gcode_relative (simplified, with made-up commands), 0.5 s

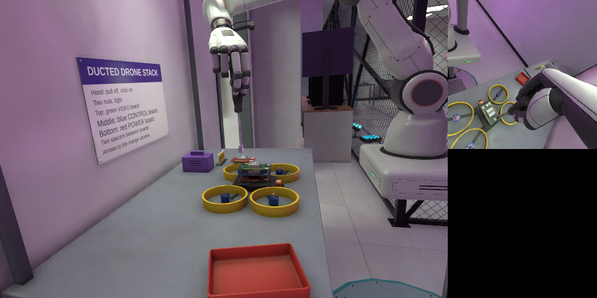R 573 76 1191, 2 -1 -100, -45 89 -1, 23, tips 22 43 176, 34 89 178, 9 87 178, -14 61 80, -31 60 72. Base. Camera 383 887 1215, 28 -93 -25, -96 -27 -8

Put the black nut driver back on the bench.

G91 G1 X1.1 Y10.1 Z0.5 A0.1 B-0.2 C-0.2 S8.6
